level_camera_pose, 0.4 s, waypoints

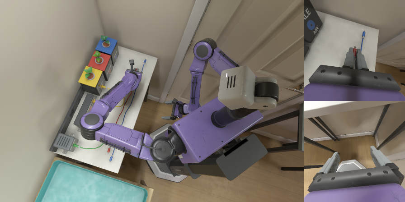R 185 1148 340, -66 74 14, 22 0 98, 94. L -11 1058 569, 14 70 70, 98 -1 -19, 11. Base. Camera 1967, 8 94 33, 100 -8 0
R546787335434574514522500598094 L497764392514570570598499481011 B500500500

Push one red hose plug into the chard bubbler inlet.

L489759391477569568595500533000
